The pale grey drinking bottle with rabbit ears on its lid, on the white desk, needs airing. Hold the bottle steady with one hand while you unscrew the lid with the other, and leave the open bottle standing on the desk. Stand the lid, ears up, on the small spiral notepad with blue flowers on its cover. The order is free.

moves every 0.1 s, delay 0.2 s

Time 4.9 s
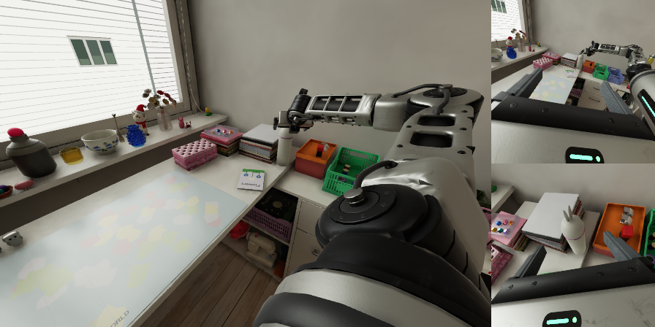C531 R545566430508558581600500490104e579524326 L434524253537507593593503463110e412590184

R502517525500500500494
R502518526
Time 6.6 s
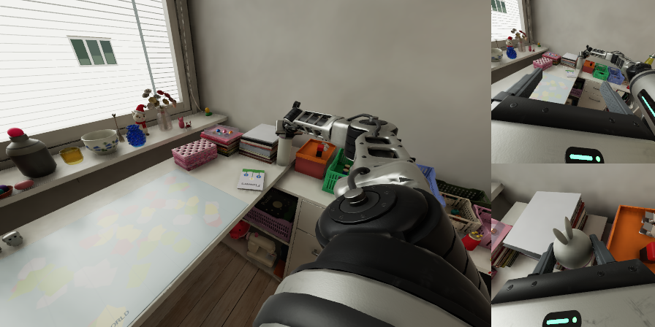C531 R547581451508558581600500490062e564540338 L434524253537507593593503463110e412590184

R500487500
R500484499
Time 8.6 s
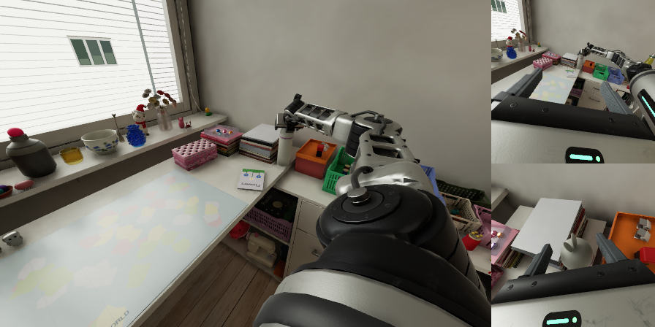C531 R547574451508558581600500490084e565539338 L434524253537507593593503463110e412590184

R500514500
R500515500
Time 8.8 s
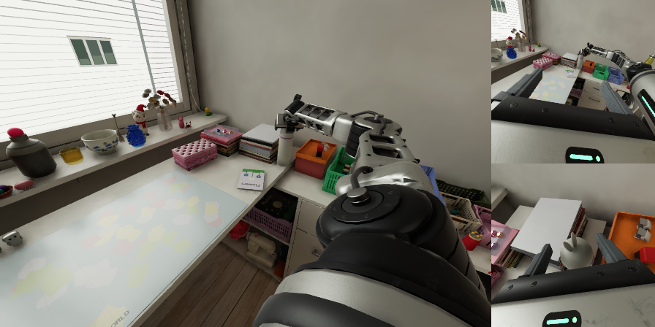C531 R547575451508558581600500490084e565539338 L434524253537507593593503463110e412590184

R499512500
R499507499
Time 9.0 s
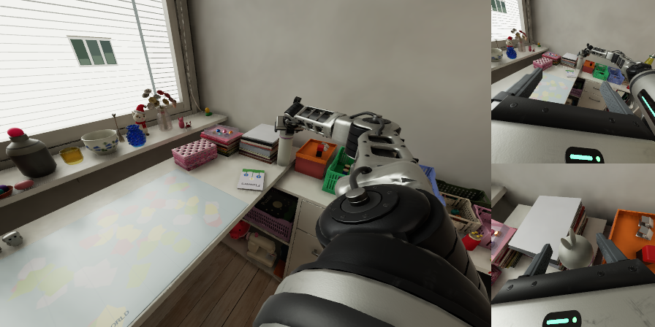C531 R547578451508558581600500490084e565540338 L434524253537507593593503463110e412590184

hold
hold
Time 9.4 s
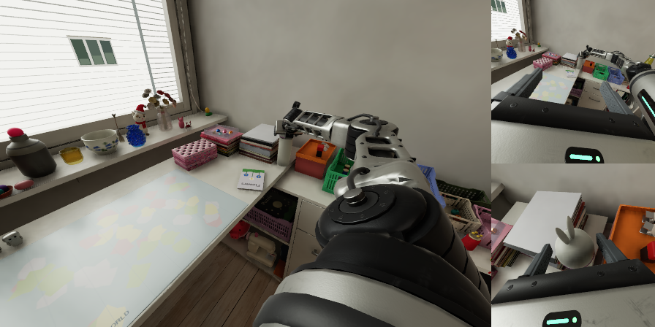C531 R546581451508558581600500490084e565540338 L434524253537507593593503463110e412590184

R501500500500500500460
R500500500500500500460
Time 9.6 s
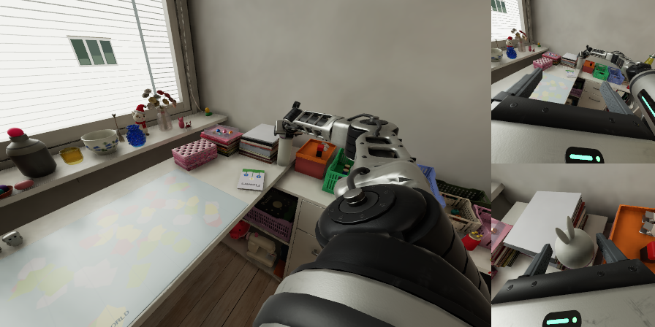C531 R547581451508558581600500490072e565540338 L434524253537507593593503463110e412590184

R499500500500500500490
R499498500500500500490
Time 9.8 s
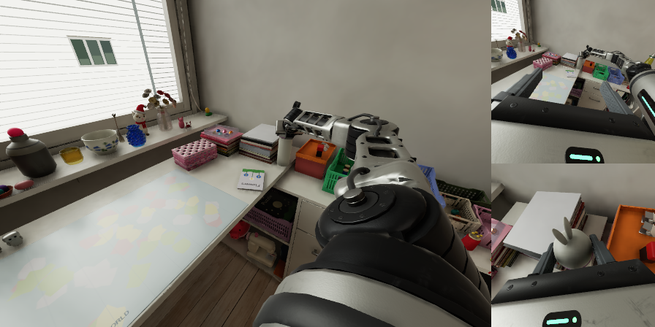C531 R547581451508558581600500490061e565540338 L434524253537507593593503463110e412590184

R499495500500500500490
R500490500
R501485500
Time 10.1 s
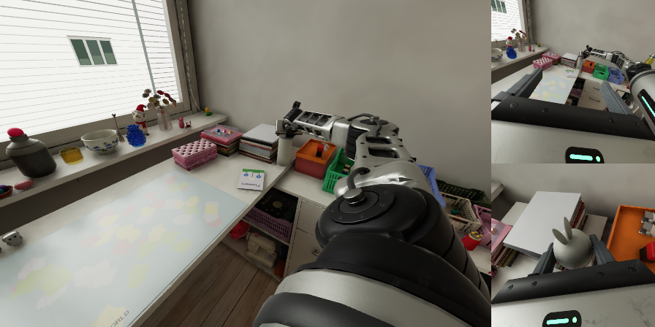C531 R546580450508558581600500490061e565540338 L434524253537507593593503463110e412590183

R501484500
R500487500
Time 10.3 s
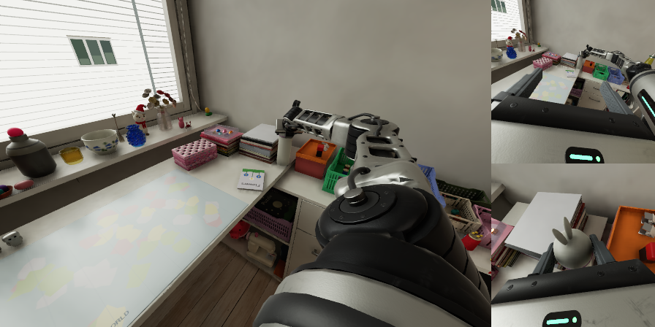C531 R547578451508558581600500490061e565539338 L434524253537507593593503463110e412590184

R500492500
hold
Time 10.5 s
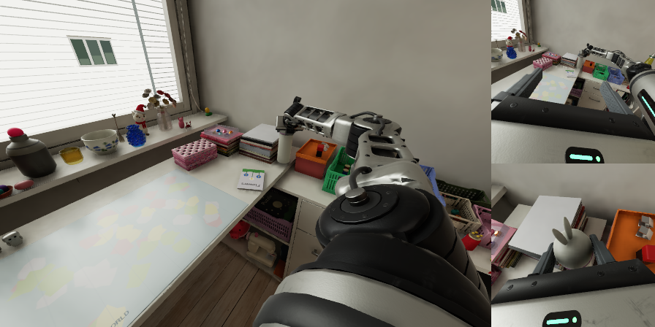C531 R547575451508558581600500490061e565539338 L434524253537507593593503463110e412590184

hold
hold
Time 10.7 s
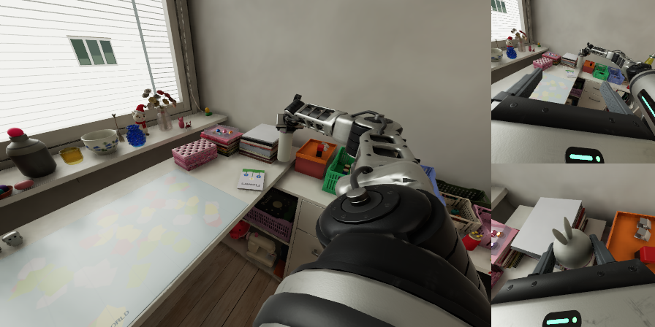C531 R547574451508558581600500490061e565539338 L434524253537507593593503463110e412590184

R497499496500499500500 L500502501
R492499491500498500500 L501504503
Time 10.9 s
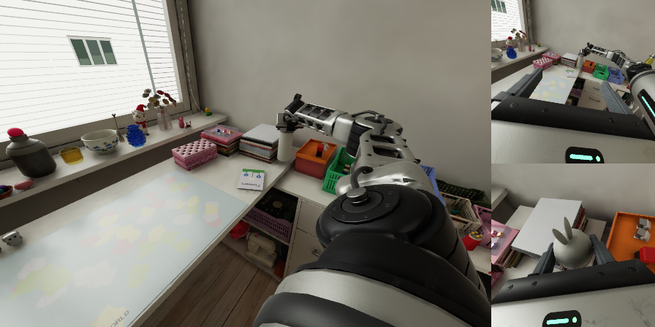C531 R547574451508558581600500490061e565539338 L434524253537507593593503463110e412590184

R486499483499496500500 L502506506
R480499475499494500500 L502509509
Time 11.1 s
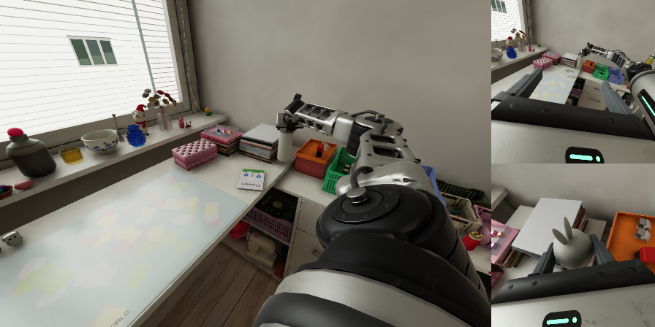C531 R546573449507558581600500491061e567538337 L434525254537507593593503463110e413590184

R474498467499492499500 L502513512
R468498462498490500500 L503517515
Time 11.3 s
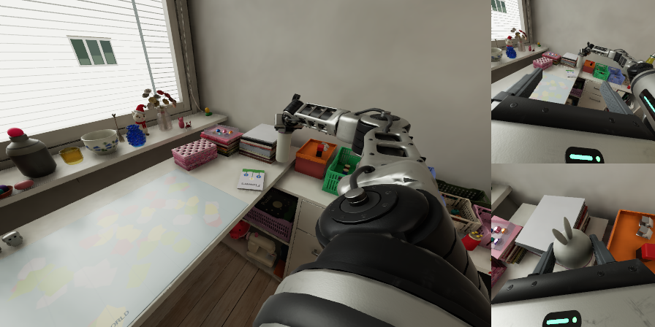C531 R542573445504559581600500495061e570534334 L434526255537507593593504463110e414592184

R465499460498490500500 L504521519
R463499460499490500500e512490489 L505524522500499500500
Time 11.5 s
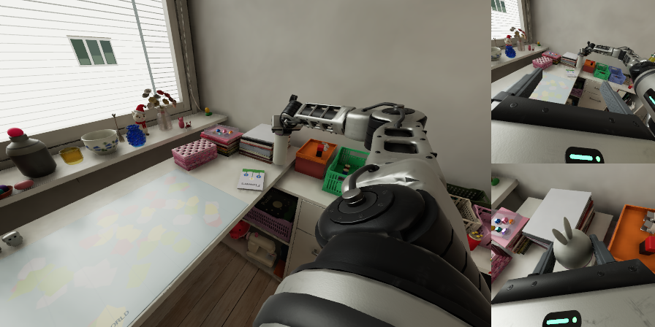C531 R536573438500559581600499501061e574530332 L435529258537507593593504463110e417594184

R462499460500489500500e510495491 L505526525499498500500
R462499461500489500500e507495493 L505527526498498500500
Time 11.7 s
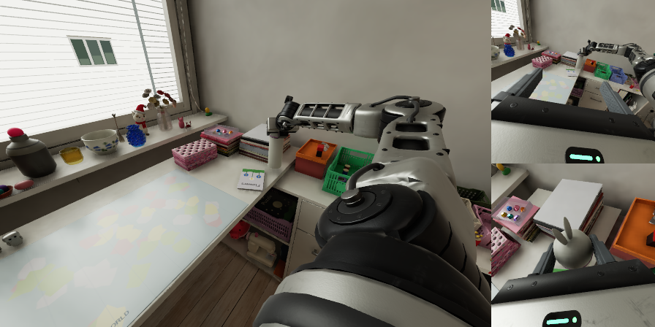C531 R528573429494560580600499508061e577527329 L436534263537507593593503463110e422598185

R462499461500490500500 L504528526498497500500
R461499461500490500500 L504529526498496500500
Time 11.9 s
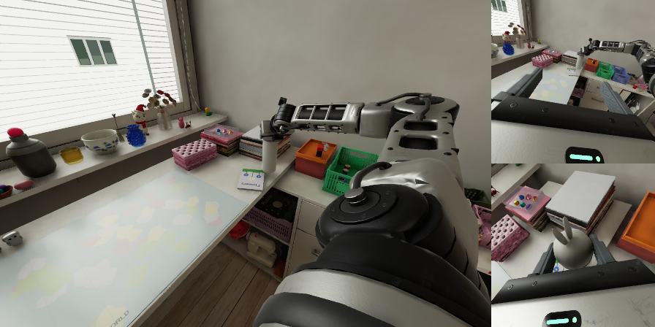C531 R520573421487560579599500516061e578526327 L437540268536508593593503464110e426600185

R461498461500489501500 L505529526498496500500
R461499461500489501500 L505529526498497500500e523510505
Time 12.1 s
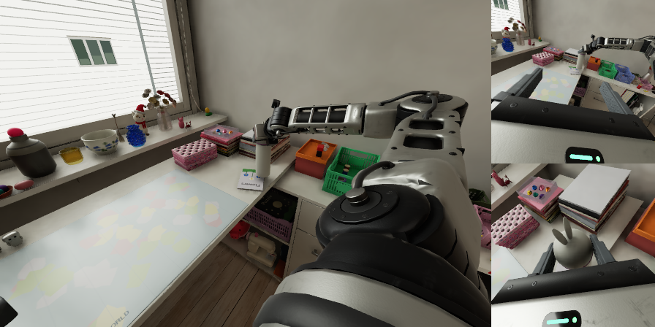C531 R512573412482560578597499523061e579526327 L438546274533509594594502466110e430603186

R461499462500490500500 L504529526498497500500
R461499462500490500500 L504528526498496500500
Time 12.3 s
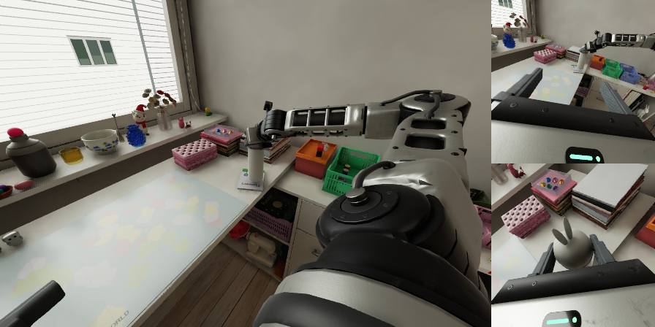C531 R504572404475560576595500531061e579526327 L439552280531510595595502469110e435605187

R462499461500489501500 L504528526498495500500
R462499461500489501500 L505528526498496500500
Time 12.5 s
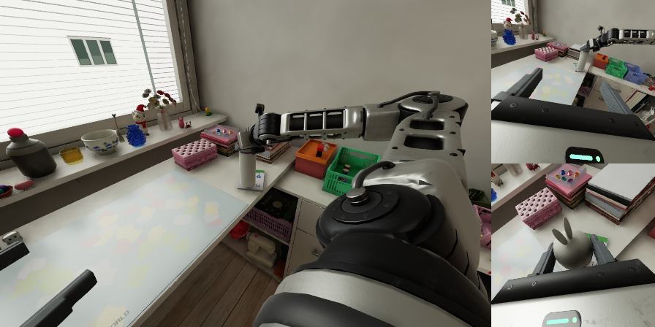C531 R493572394468560574592500540061e577527329 L440560287528512595596502472110e439606188

R461499462500490500500 L505528526498496500500
R461499462501490500500 L504529526498496500500
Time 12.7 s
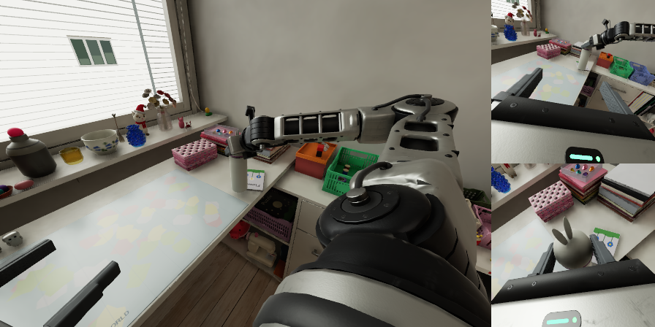C531 R487572388463559572589500545061e575529330 L441564291525513596597501474110e443607189

R462499461501490501500 L504528526498496500500
R462499461500490501500 L505528526498496500500
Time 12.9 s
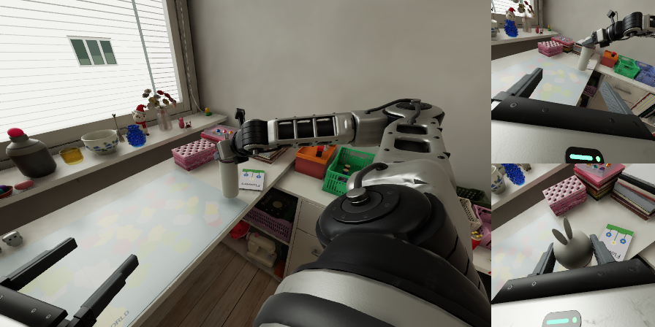C531 R478572379458559569586500552061e572533334 L442571297523514596597501477110e447608191

R461499461500490500500 L505528526498496500500
R462499461501489500500 L504528526498496500500
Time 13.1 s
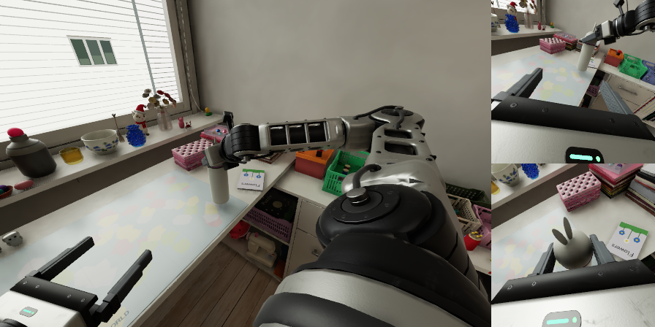C531 R470572371453559566581500558061e567538337 L443577303520516597598501480110e450609193

R463500462500490501500 L504527524498496500500e504499509
R465501464500491501500e465520511 L504525523498496500500e496498507
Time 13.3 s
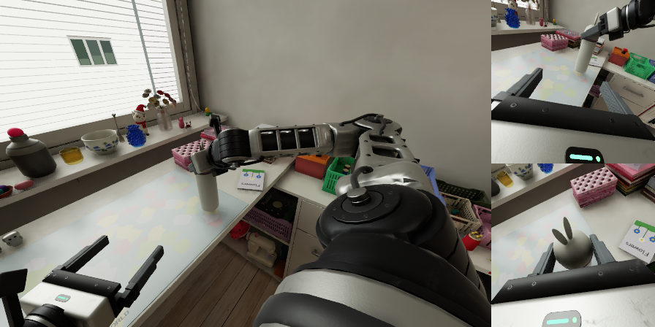C531 R462572363448559562577500564061e560543340 L444583309517517597598500482110e453609195

R470505469500492500500 L503522520498497500500e496498508
R477509476500493500500 L503519517499497500500e498498508
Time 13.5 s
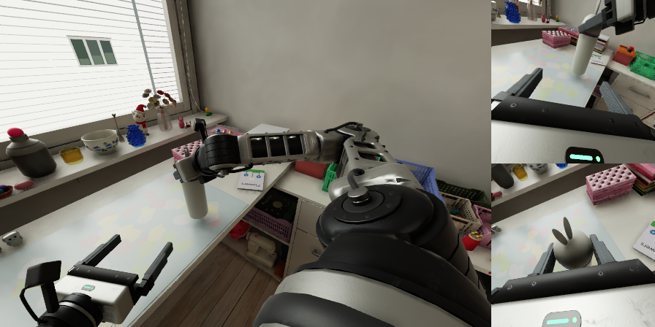C531 R454572355443558558572500569061e552548343 L445589314514519597599500485110e452608197

R487514486 L503515513499498500500e500499506
R496517495 L502511510499498500500e498498505
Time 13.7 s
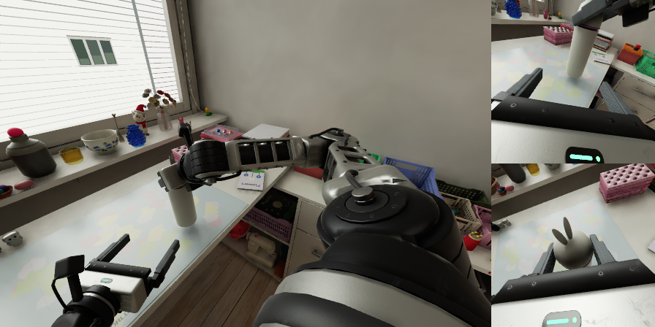C531 R448573348440558555568500573061e547551344 L446593318512520597599500488110e452608199

R500515499500499501500 L501508507
R500510500500499500540 L500505504
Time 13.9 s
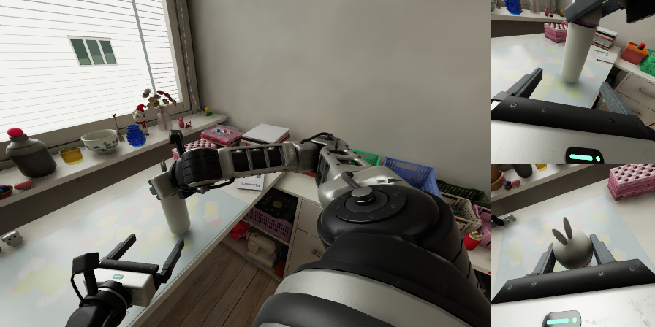C531 R446577346439558554566500575061e546553343 L446596321511520597599500489110e451607200

R500505500500500500540 L500502502
R500502499500500500534
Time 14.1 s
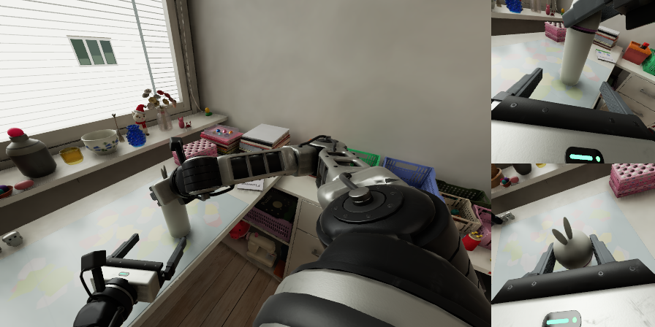C531 R446580346439558554566500575076e546553343 L447598322510521597599500490110e451607200

hold
hold
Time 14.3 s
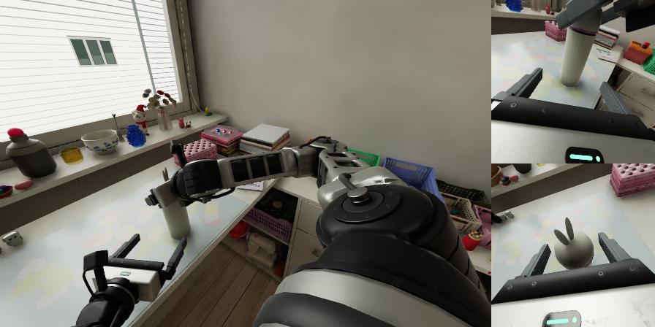C531 R446580346439558554566500575102e546554343 L447598323510521597599500490110e451607201

hold
hold
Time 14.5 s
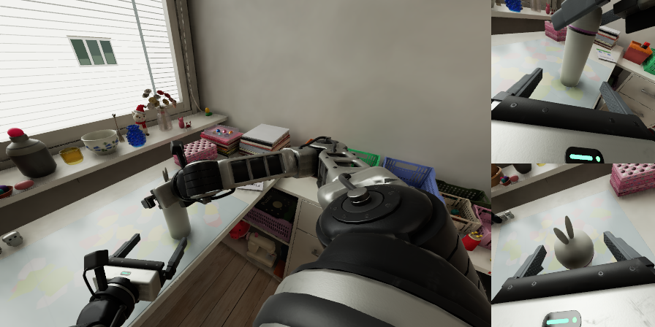C531 R446581346439558554566500575110e546554343 L447598323510521597599500490110e451607201

hold
R500498501497502498500
R500496501493505497500
R500493501487508494500 L500501503
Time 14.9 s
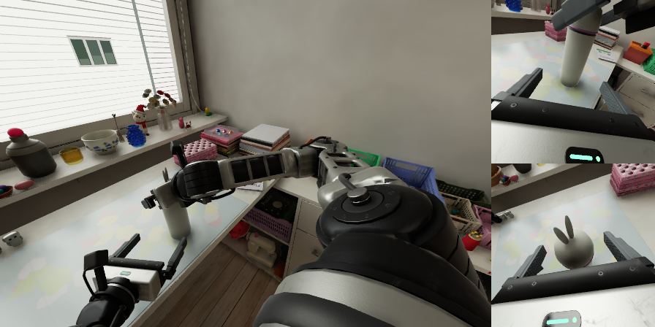C531 R446580346440559553567501574110e546554343 L447598323510521597599500490110e451607201

R501490500481511492500 L501502507500500500494
R501486499475515490500 L502503514e495496512
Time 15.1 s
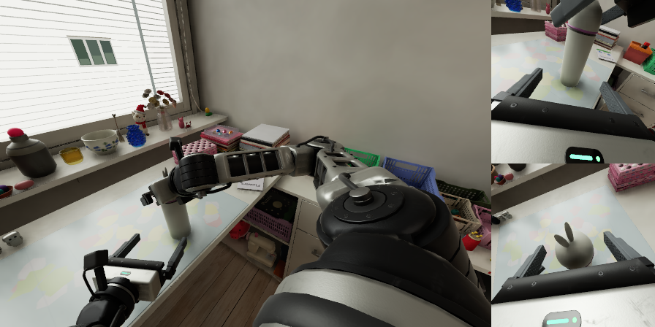C531 R446578346447569550572506569110e542553344 L447598323510521597599500490110e451607201

R502484498472519489500 L502504521500500500489e490494516
R502484498472524492500 L502506526e489491521
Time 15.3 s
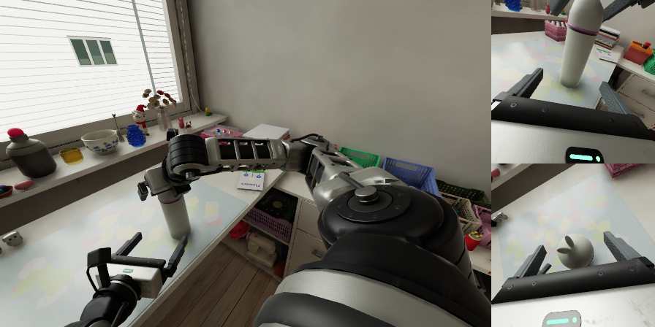C531 R446575346458581541581513557110e536552345 L447599327510521597599500490097e450606203

R502487497474529495500e472489502 L503506529500500500493e488488524
R502490497478534497500e482480503 L504506531e492486526
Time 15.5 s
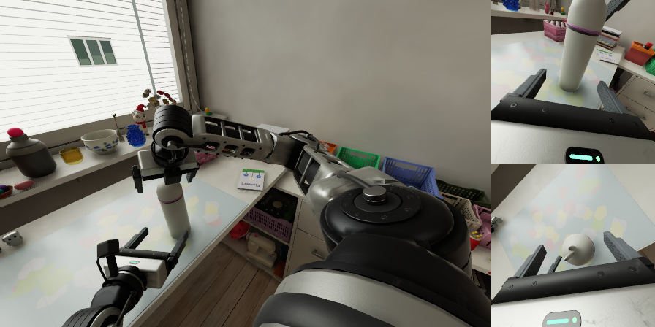C531 R447572346469590530591519537110e529551346 L448600333510521597599500490090e448604208

R502492498482538499500e488476503 L503507530500500500496e497486527
R503493498484540499500e492476502 L503506527e499487525
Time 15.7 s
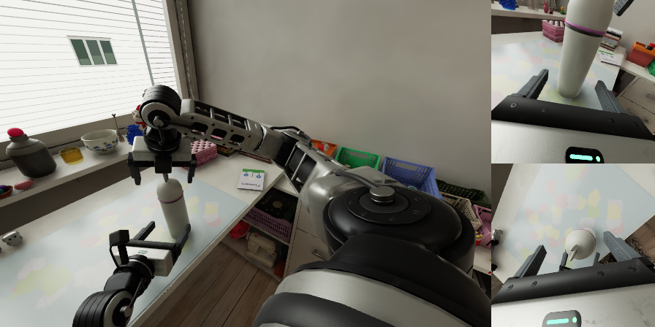C531 R447570345478595522597520509110e524547346 L448602340510520597599500490086e446602213

R503494498485541498500e491478501 L502505523
R502495498487542497500e492477501 L501503516
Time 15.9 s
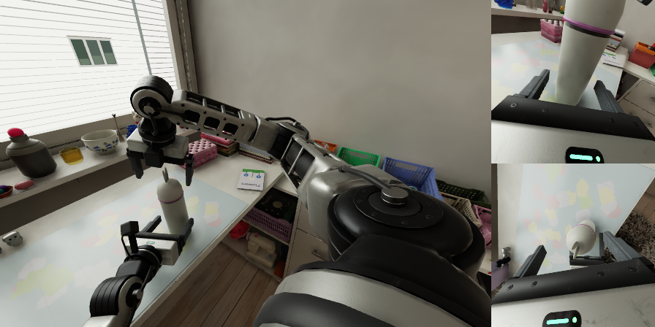C531 R448568344485597516596519477110e523542347 L449603345510520597599500490086e446599219

R502496498488541496500e493479499 L501502510
R502496498490537496500e494482499 Le500495504
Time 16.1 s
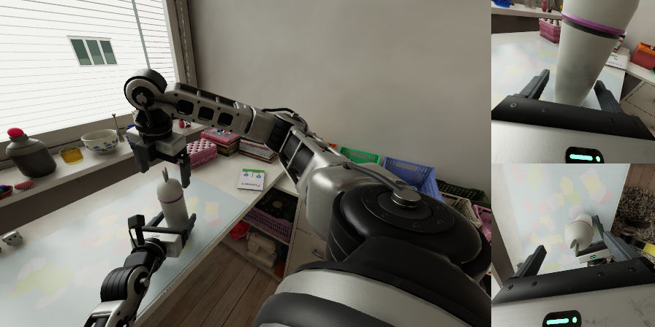C531 R448567344490599512588514454110e521537347 L449603348510520597599500490086e445596222

R502498499492532496500e496487499 L500500501500500500460
R501499499494523497500e498490499 L500501500499500500460
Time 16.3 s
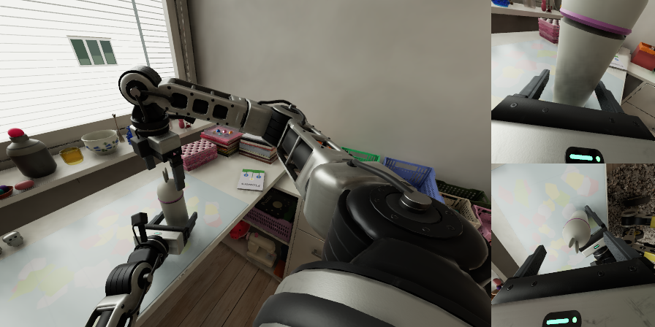C531 R448567344497600505567506426110e519534347 L449604349510520597599500490085e445595224

R500499499496515498500e499490499 L500500500500500500460
R500499499498508499500 L500500500500500500490
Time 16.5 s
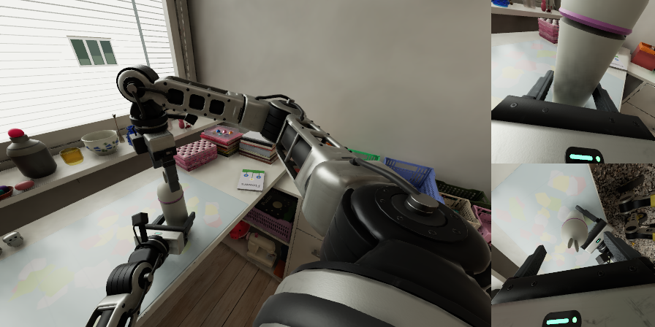C531 R449567344499600502557502418110e519531347 L449604349510521597599500490060e445596224

R500499499499503500500 L500500500500500500490
R500500500500501500500 L500500500500500500490
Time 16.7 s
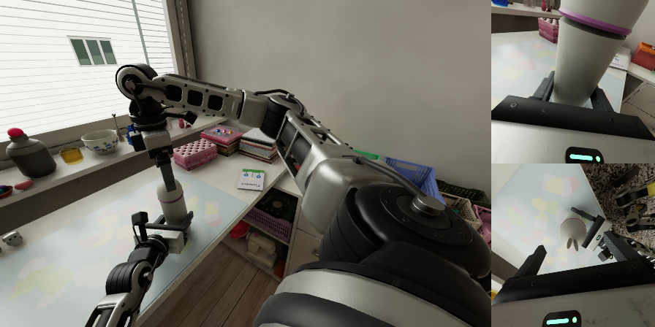C531 R449566343500600500551500414110e518529346 L449604349510521597599500490060e445596224

R500500501
hold
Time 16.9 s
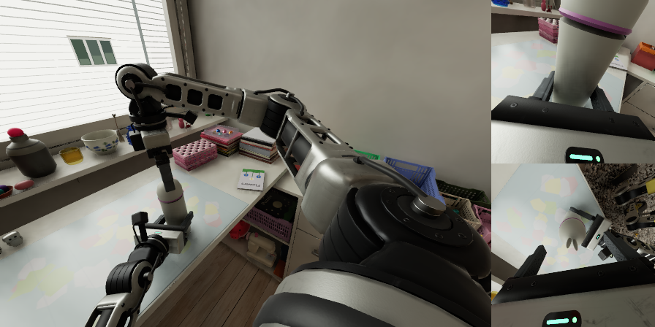C531 R449566343500600500551500414110e518530346 L449604349510521597599500490060e445596224

hold
hold
hold
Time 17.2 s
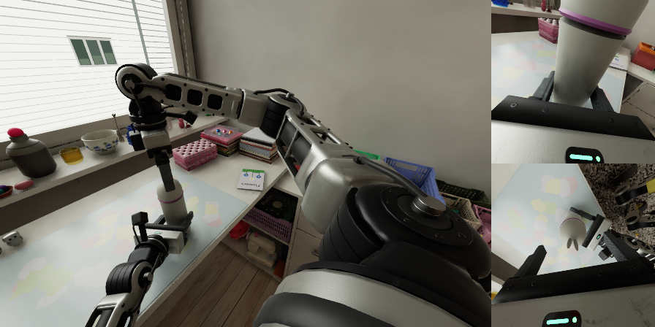C531 R449566343500600500551500414110e518530346 L449604349510521597599500490060e445596224

R500503500500500500496
R500508500500500500485
R501514500
R501520500500500500489
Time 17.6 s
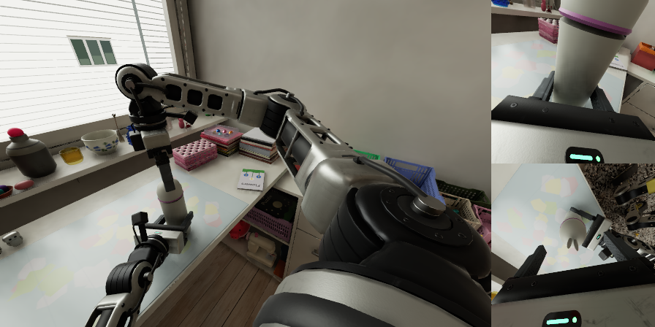C531 R449567343500600500551500414095e519530346 L449604349510521597599500490060e445596224

R500522499
R500521500500500500496
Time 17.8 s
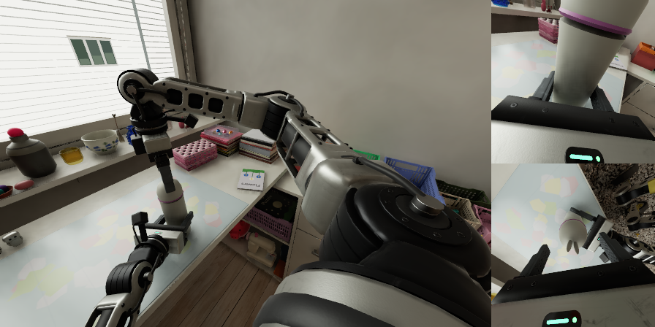C531 R449572343500600500551500414084e519532347 L449604349510521597599500490060e445596224

R501516500
R501511500500500500460
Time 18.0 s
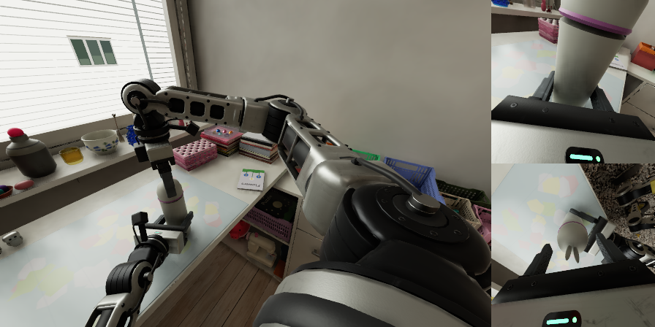C531 R449576343500600500551500414080e520534347 L449604349510521597599500490060e445596224

R500505500500500500460
R500503499499500500490
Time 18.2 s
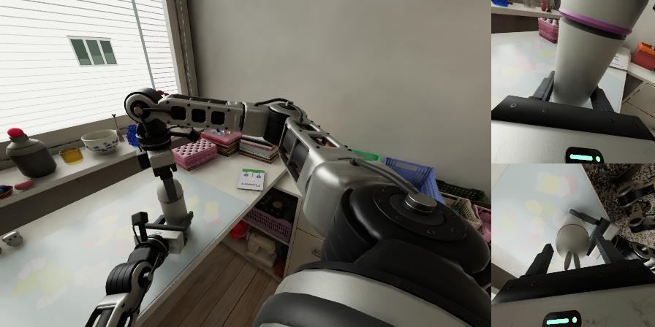C531 R449579344500600501551501414062e520535347 L449604349510521597599500490060e445596224

R500503500499500500490
R500503499500499500490
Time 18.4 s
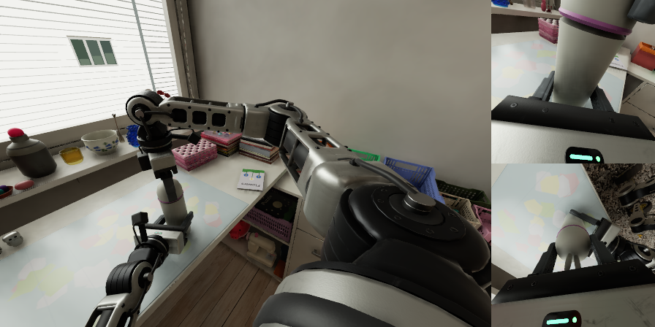C531 R449579344500600501551501414061e520535347 L449604349510521597599500490060e445596224

R500503499500494499500
R500503500500487500500
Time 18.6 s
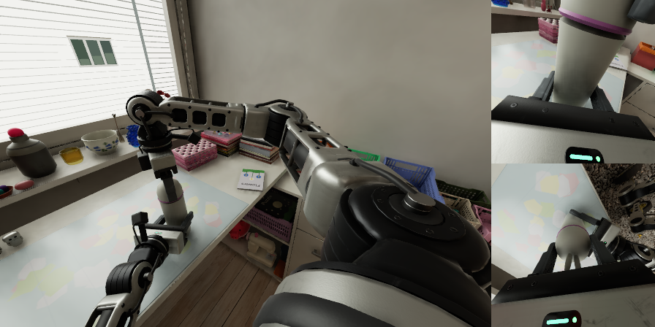C531 R449579344500600500551500414061e520535347 L449604349510521597599500490060e445596224

R501502500500473500500
R501502499500461499500 L501500500500502500500
